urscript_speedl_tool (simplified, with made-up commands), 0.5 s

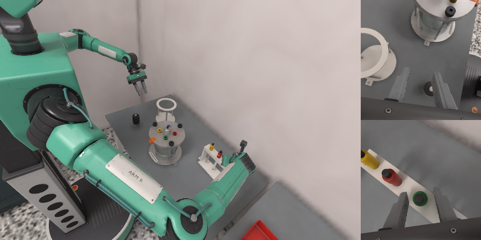R 336 722 504, 9 81 59, 99 0 -14, 40. L -165 621 906, 40 82 -40, -71 1 -71, 36. Base. Camera 895, 8 67 74, 99 -12 0

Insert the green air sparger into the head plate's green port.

right: speedl(in_tool([-0.002, 0.000, 0.001, 0.00, 0.00, 0.00]), a=5)
right: rq_move(226)
left: speedl(in_tool([0.000, 0.000, 0.000, 0.00, 0.00, 0.00]), a=5)
left: rq_move(171)
set_base([0.000, 0.000, 0.000])
